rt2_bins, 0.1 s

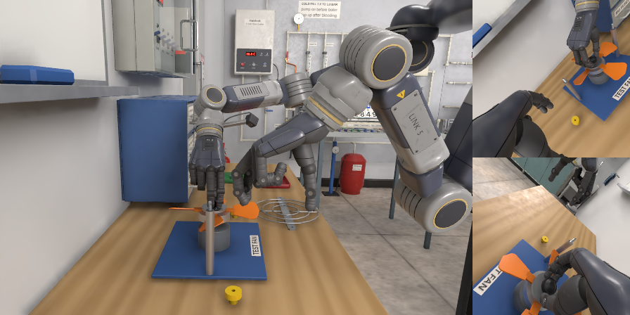R 572 5 117, 1 0 -100, -8 100 0, 23, tips 15 28 124, 24 66 126, 6 67 126, -10 43 56, -22 42 51. L 462 219 196, 0 -1 -100, -97 26 0, 84, tips 15 3 125, 24 -96 126, 6 -96 125, -10 -40 66, -21 -39 59. Base. Camera 521 693 359, 1 -98 -21, -100 -1 2

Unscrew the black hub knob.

0 128 128 128 128 128 97 181 128 127 128 128 129 128 128 129 128 128 128 128 128 128 128 128 128 128 128 128 128 32 128 128 128 128 128 128 128 128 128 128 128 128 128 128 128 128 128 128
